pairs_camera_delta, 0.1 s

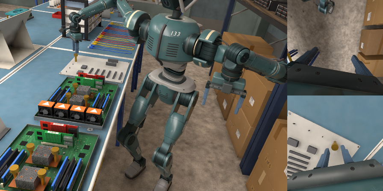R -445 -297 1595, -12 86 50, -56 -48 68, 37. L 288 39 919, -12 85 51, 93 27 -24, 110. Base. Camera 679, 12 -86 -50

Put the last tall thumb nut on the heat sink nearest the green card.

R: position x=+0 y=+2 z=+1 rotation rx=+0.2 ry=+0.1 rz=-0.2 | L: position x=+0 y=+0 z=+0 | base forward=+0 left=+0 turn_left=+0.0
